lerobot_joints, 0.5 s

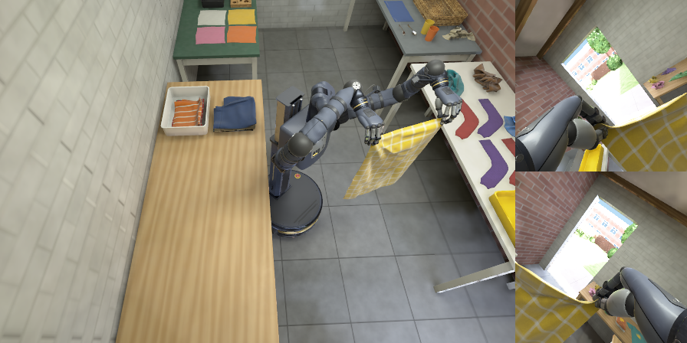R joints 158 16 -84 96 90 -114 87, 369 -50 551, 46 -17 -87, 82 -30 50, 0, tips 13 45 124, 23 52 126, 3 53 127, -13 47 122, -28 49 109. L joints 116 51 -49 87 91 -85 14, 511 241 550, 43 -26 -86, -74 44 -50, 0, tips 15 -44 123, 22 -54 126, 4 -55 125, -13 -48 122, -28 -51 109. Torso joints 587. Base. Camera 534 -861 1423, -38 37 -85, 70 71 -1
{"right_j1.pos": 158.1, "right_j2.pos": 16.3, "right_j3.pos": -84.4, "right_j4.pos": 95.7, "right_j5.pos": 89.8, "right_j6.pos": -114.4, "right_j7.pos": 87.1, "right_grip.pos": 0, "right_thumb_x.pos": 13.2, "right_thumb_y.pos": 45.4, "right_thumb_z.pos": 124.5, "right_index_x.pos": 22.9, "right_index_y.pos": 52.0, "right_index_z.pos": 126.2, "right_middle_x.pos": 3.5, "right_middle_y.pos": 53.3, "right_middle_z.pos": 127.3, "right_ring_x.pos": -12.7, "right_ring_y.pos": 47.4, "right_ring_z.pos": 121.8, "right_little_x.pos": -27.6, "right_little_y.pos": 48.7, "right_little_z.pos": 109.2, "left_j1.pos": 115.6, "left_j2.pos": 50.5, "left_j3.pos": -48.5, "left_j4.pos": 87.3, "left_j5.pos": 91.1, "left_j6.pos": -85.2, "left_j7.pos": 14.1, "left_grip.pos": 0, "left_thumb_x.pos": 14.9, "left_thumb_y.pos": -44.0, "left_thumb_z.pos": 123.1, "left_index_x.pos": 21.9, "left_index_y.pos": -54.2, "left_index_z.pos": 126.1, "left_middle_x.pos": 3.7, "left_middle_y.pos": -54.6, "left_middle_z.pos": 125.0, "left_ring_x.pos": -12.8, "left_ring_y.pos": -48.3, "left_ring_z.pos": 121.8, "left_little_x.pos": -27.7, "left_little_y.pos": -51.0, "left_little_z.pos": 108.7, "t1.pos": 586.7, "forward.pos": 0.0, "left.pos": 0.0, "turn_left.pos": 0.0}

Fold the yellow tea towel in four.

{"right_j1.pos": 158.1, "right_j2.pos": 16.3, "right_j3.pos": -84.3, "right_j4.pos": 95.8, "right_j5.pos": 89.8, "right_j6.pos": -114.4, "right_j7.pos": 87.0, "right_grip.pos": 0, "right_thumb_x.pos": 16.2, "right_thumb_y.pos": 59.7, "right_thumb_z.pos": 119.3, "right_index_x.pos": 20.1, "right_index_y.pos": 40.5, "right_index_z.pos": 122.0, "right_middle_x.pos": 4.4, "right_middle_y.pos": 45.8, "right_middle_z.pos": 123.5, "right_ring_x.pos": -12.7, "right_ring_y.pos": 48.2, "right_ring_z.pos": 121.8, "right_little_x.pos": -27.5, "right_little_y.pos": 49.3, "right_little_z.pos": 109.3, "left_j1.pos": 115.6, "left_j2.pos": 50.6, "left_j3.pos": -48.5, "left_j4.pos": 87.3, "left_j5.pos": 91.1, "left_j6.pos": -85.2, "left_j7.pos": 14.1, "left_grip.pos": 0, "left_thumb_x.pos": 16.7, "left_thumb_y.pos": -55.1, "left_thumb_z.pos": 118.5, "left_index_x.pos": 20.1, "left_index_y.pos": -45.8, "left_index_z.pos": 122.9, "left_middle_x.pos": 4.1, "left_middle_y.pos": -52.8, "left_middle_z.pos": 123.9, "left_ring_x.pos": -12.8, "left_ring_y.pos": -48.3, "left_ring_z.pos": 121.8, "left_little_x.pos": -27.6, "left_little_y.pos": -51.0, "left_little_z.pos": 108.7, "t1.pos": 586.7, "forward.pos": -12.3, "left.pos": 0.0, "turn_left.pos": 0.2}
